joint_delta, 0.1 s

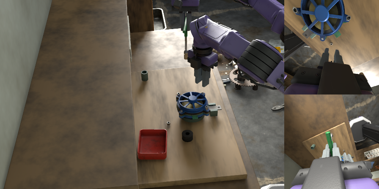R joints 107 67 103 102 -8 -158 -153, 452 -339 215, 0 0 -100, -99 17 0, 11. L joints 127 -15 66 74 -19 -87 144, 407 -165 90, 0 -1 -100, 71 -71 0, 21. Torso joints 606. Base. Camera 538 1027 982, 6 -78 -62, -100 -1 -7

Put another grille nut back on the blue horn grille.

R497500502501497502499489 L490490474512485544568500 T501 B500500500
